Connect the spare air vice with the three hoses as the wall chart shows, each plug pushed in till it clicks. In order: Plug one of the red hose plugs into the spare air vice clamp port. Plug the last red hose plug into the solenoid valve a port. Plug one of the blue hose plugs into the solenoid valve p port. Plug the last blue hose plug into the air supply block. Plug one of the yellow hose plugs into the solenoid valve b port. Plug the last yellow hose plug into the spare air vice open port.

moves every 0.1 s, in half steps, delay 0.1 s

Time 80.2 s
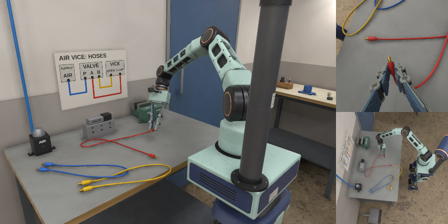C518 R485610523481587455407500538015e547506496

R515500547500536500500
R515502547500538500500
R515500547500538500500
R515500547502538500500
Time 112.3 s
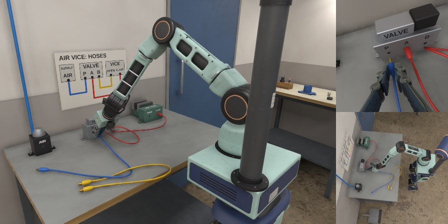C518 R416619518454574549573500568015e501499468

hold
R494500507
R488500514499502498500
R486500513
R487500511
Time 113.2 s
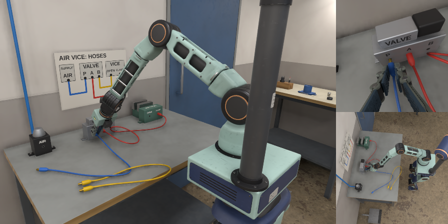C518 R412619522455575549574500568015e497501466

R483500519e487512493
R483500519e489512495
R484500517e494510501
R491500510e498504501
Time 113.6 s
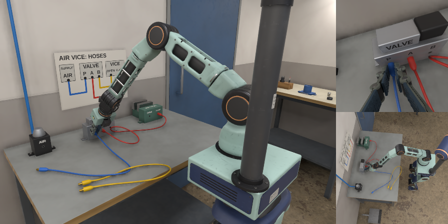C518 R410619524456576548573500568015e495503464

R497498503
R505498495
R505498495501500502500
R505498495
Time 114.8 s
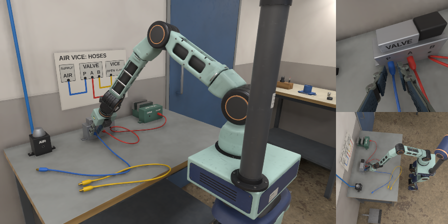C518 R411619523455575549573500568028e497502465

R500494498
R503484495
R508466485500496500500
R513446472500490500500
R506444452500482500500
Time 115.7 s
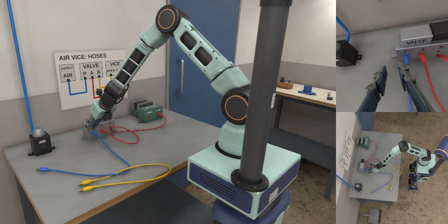C518 R410606507446575539559500581028e504490461

R467500399500466502500
R467502399500466500500
R467504397500464500500
R467508397498464500500
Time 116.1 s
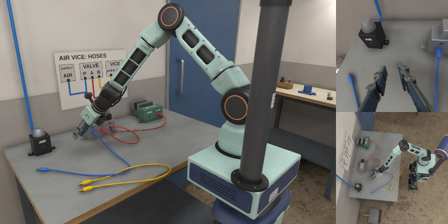C518 R403606485438575524536500593028e505489461

R470518404498466500500
R471528408500468502500
R474536420500472502500
R481532444498480500500
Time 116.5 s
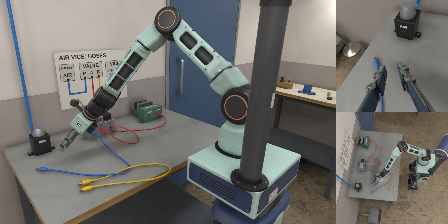C518 R397610463434575508511500599028e502494463

R487526462498486500500
R495516480
R499506496500498502500
hold
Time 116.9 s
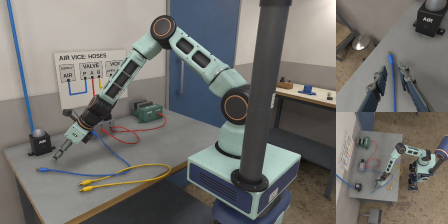C518 R393616454434575500501500600028e499499465

R500500500
hold
hold
R492504500
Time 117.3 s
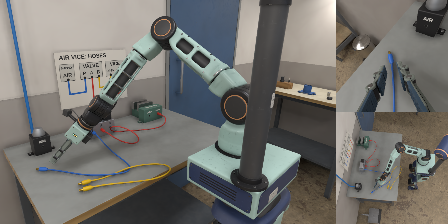C518 R394616454433575500500500600028e499500466

R480512499
R464524497
R455532497
R459534498
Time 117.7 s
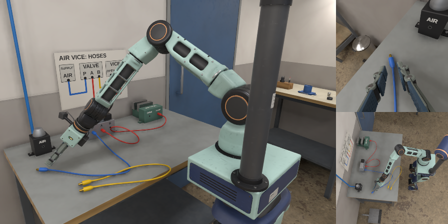C518 R388620454434575500500501600028e495503464

R469532499
R482526500
R487522501
R494514501
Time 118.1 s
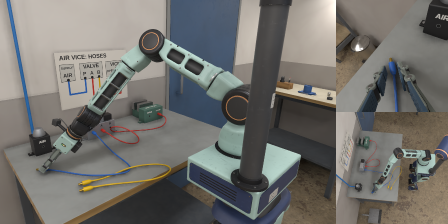C518 R382626454434575500500500600028e489510462

R498506500
hold
hold
R498504500500500500490
R498504500500500500490
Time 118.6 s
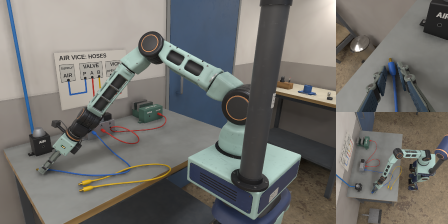C518 R381627453433575500500500600028e488512462

R498504500500500498490
R500504500500500498477
hold
R501502502
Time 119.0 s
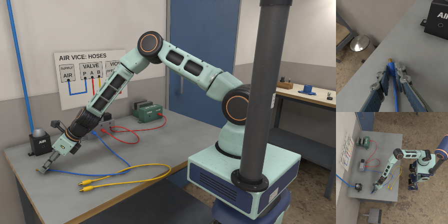C518 R381627453434575500500500600015e488512461

hold
hold
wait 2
R500500500500502500500
R500494500500504500500
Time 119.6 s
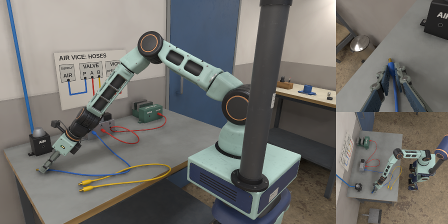C518 R381627453434575500500500600015e488512462

R500482500500508500500
R500464502500516500500
R499450504500524500500e494446433
R498446508500530500500e489440409
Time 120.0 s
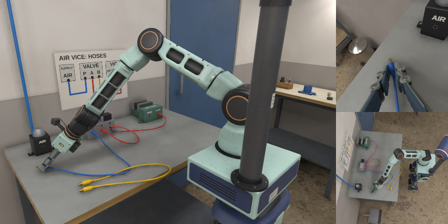C518 R381623454434575504507500600015e488508458

R498450516500534498500e488448396
R495460528500536498500e485466400
R493472537502536500500e485486420
R489488547502536500500e483508461
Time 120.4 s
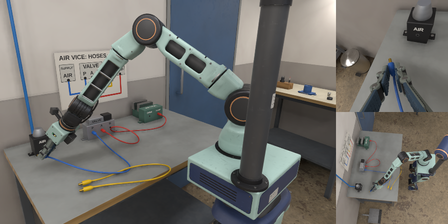C518 R381613458437575520531501595015e486498439

R488504551502538500500e481526493
R483518553500538500500e475542508
R477524550500536500500
R475526541500532500500
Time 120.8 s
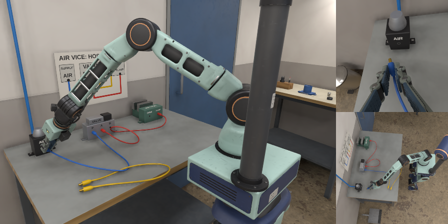C518 R378613469444575537556500583015e482503436

R475526535500528500500
R482520524502520500500
R488514514501512502500
R494506507
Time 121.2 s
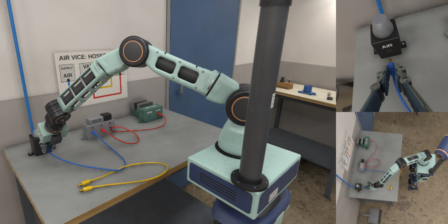C518 R373618476454575547571500570015e476515437

R498502501
hold
hold
hold
hold
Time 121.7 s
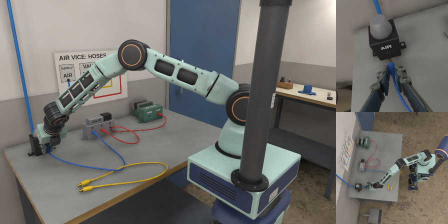C518 R372619477454574549573500569015e475516437

hold
R498500501
R492498506498502500500
R487498511499504498500
R486500515
R486502515500502500500
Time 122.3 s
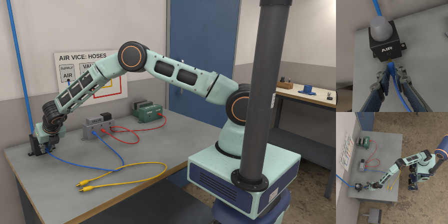C518 R370619478455575549574500568015e475518438

R488500514
R488498514
R486500513
R484500517
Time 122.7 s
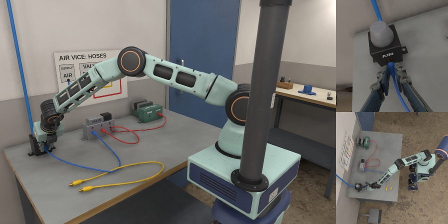C518 R368619481456575549574500567015e474522440

R483500519
R483500519
R485500519
R491500512
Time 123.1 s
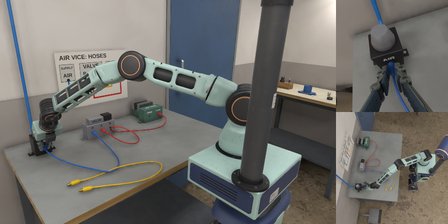C518 R366619483457576549574500567015e474526442

R497498503
R503498497
R505498495
hold
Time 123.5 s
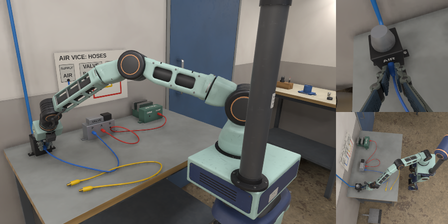C518 R366619483456575549574500567015e474525442

hold
R505498497500500500515
R505498497500500500513
hold
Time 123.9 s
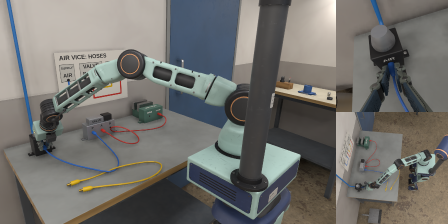C518 R366619483455575549574500567016e474524441

hold
R500500500
R503490497
R506476491500496500500
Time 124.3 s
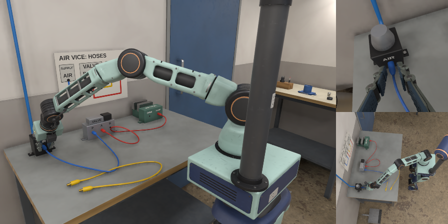C518 R366619482455575549574500567028e474524441

R516456483500488500500
R528442476500480500500
R539450468500472500500
R547470466500466498500
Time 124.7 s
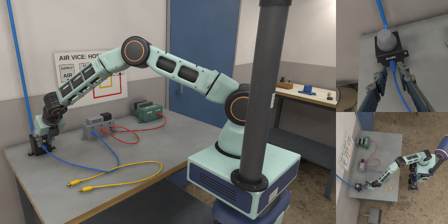C518 R370610479451575545568500573028e478512441

R551488467499464498500
R551496467499464498500e537442491
R549500467499464498500e530452487
R549502467499466498500e535464519
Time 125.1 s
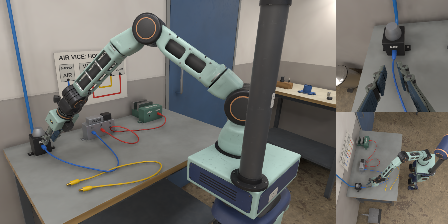C518 R381606472442575531547500588028e487496441

R552504472499468498500e549476568
R554504472498466500500e556486590
R553502470498464500500
R551498467498464500500
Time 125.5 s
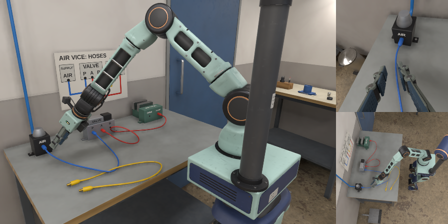C518 R392606465437576515523500597028e497490451

R551498467500462500500
R551498469500462500500
R551502469498462500500
R551504469498464500500
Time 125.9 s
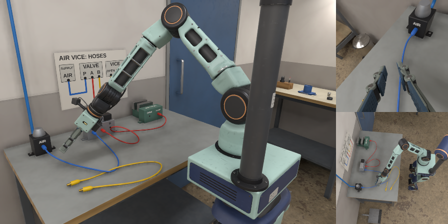C518 R404606458435576498496499600028e509489466

R553508470500464500500
R553512468500462500500
R553518468498462500500
R551522469498464500500
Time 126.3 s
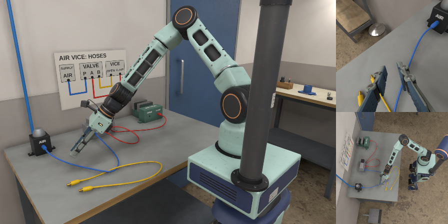C518 R415608451439576480469499595028e518491475

R548528471500466500500
R544530474500470500500
R533526481500478498500
R522518487500484498500
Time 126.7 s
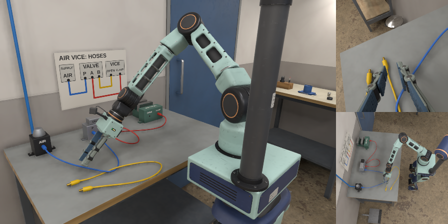C518 R426613444445576465446500584028e523496482

R510510492
R504504499
hold
hold
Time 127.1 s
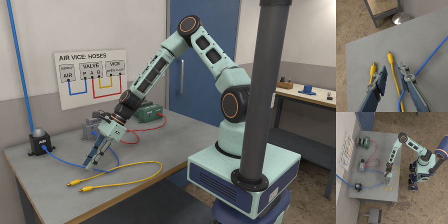C518 R429616442449577462440500580028e523498483

R491506494
R482512487500498500500
R472522479
R465530473500498500500
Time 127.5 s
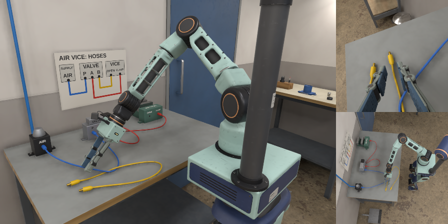C518 R428617441449577461440500580028e521499483

R467534473
R476532480
R484526488
R490520491
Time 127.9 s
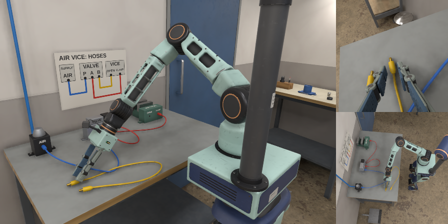C518 R421624436450577461439500579028e512505482

R495514497
hold
hold
R502502500500500500472
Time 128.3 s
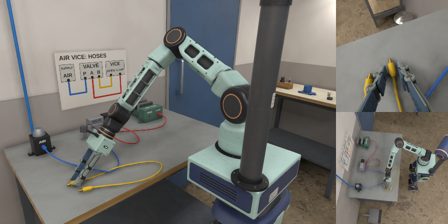C518 R419627435449577461439500579028e510508483

hold
hold
hold
hold
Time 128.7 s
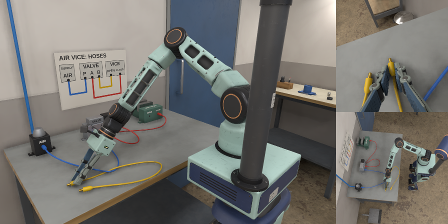C518 R420627435449577461439500579015e510508483

hold
hold
hold
R498488500500502500500
R496472499500508500500
